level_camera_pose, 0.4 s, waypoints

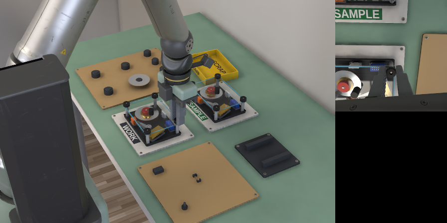R 13 796 1030, 0 100 0, 55 0 -84, 17. Base. Camera 1657, -1 60 80, 100 2 0
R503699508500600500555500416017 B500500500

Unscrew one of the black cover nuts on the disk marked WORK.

R503699507500600500505500400032
